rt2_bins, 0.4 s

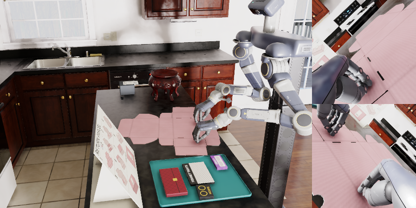R 377 10 17, 22 8 -97, 90 37 23, 0, tips 8 50 120, 17 46 124, 3 55 127, -12 51 122, -27 53 109. L 432 205 16, 27 -8 -96, -92 27 -29, 0, tips 12 -46 121, 24 -49 125, 3 -54 126, -12 -51 122, -27 -53 110. Base. Camera 758 1514 750, -8 -93 -37, -100 9 -2

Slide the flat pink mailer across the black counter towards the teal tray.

0 120 130 128 128 129 130 255 125 111 135 129 138 132 127 133 131 128 128 128 128 128 128 124 129 128 129 129 129 254 128 128 128 128 128 128 128 128 128 128 128 128 128 128 128 128 128 128
